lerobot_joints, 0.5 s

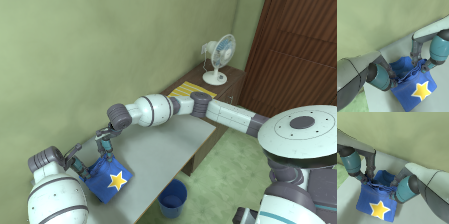R joints 119 7 -70 79 66 -89 82, 802 225 169, -27 33 -91, 94 -10 -32, 0, tips 20 45 154, 31 66 154, 5 66 154. L joints 133 54 -93 79 105 -75 15, 829 333 162, -38 -19 -91, -91 27 32, 0, tips 21 -45 154, 30 -63 155, 6 -61 155. Torso joints 327. Camera 267 518 970, 40 -61 -69, -84 -54 0
{"right_j1.pos": 119.0, "right_j2.pos": 7.3, "right_j3.pos": -70.2, "right_j4.pos": 79.2, "right_j5.pos": 66.2, "right_j6.pos": -89.1, "right_j7.pos": 81.6, "right_grip.pos": 0, "right_thumb_x.pos": 19.6, "right_thumb_y.pos": 45.3, "right_thumb_z.pos": 153.8, "right_index_x.pos": 30.5, "right_index_y.pos": 65.8, "right_index_z.pos": 154.4, "right_middle_x.pos": 5.2, "right_middle_y.pos": 66.1, "right_middle_z.pos": 154.2, "left_j1.pos": 133.0, "left_j2.pos": 54.1, "left_j3.pos": -92.7, "left_j4.pos": 78.7, "left_j5.pos": 105.4, "left_j6.pos": -74.6, "left_j7.pos": 15.0, "left_grip.pos": 0, "left_thumb_x.pos": 20.7, "left_thumb_y.pos": -44.9, "left_thumb_z.pos": 154.3, "left_index_x.pos": 30.1, "left_index_y.pos": -62.9, "left_index_z.pos": 155.0, "left_middle_x.pos": 5.5, "left_middle_y.pos": -61.4, "left_middle_z.pos": 154.7, "t1.pos": 326.5}

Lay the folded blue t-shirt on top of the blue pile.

{"right_j1.pos": 118.2, "right_j2.pos": 6.6, "right_j3.pos": -69.8, "right_j4.pos": 75.4, "right_j5.pos": 67.7, "right_j6.pos": -88.6, "right_j7.pos": 79.0, "right_grip.pos": 0, "right_thumb_x.pos": 25.1, "right_thumb_y.pos": 80.1, "right_thumb_z.pos": 139.0, "right_index_x.pos": 28.9, "right_index_y.pos": 46.6, "right_index_z.pos": 145.8, "right_middle_x.pos": 6.4, "right_middle_y.pos": 55.1, "right_middle_z.pos": 148.8, "left_j1.pos": 133.2, "left_j2.pos": 51.2, "left_j3.pos": -94.7, "left_j4.pos": 74.4, "left_j5.pos": 106.7, "left_j6.pos": -75.9, "left_j7.pos": 13.8, "left_grip.pos": 0, "left_thumb_x.pos": 25.6, "left_thumb_y.pos": -81.8, "left_thumb_z.pos": 138.9, "left_index_x.pos": 28.2, "left_index_y.pos": -39.2, "left_index_z.pos": 144.7, "left_middle_x.pos": 6.4, "left_middle_y.pos": -50.5, "left_middle_z.pos": 148.9, "t1.pos": 325.6}
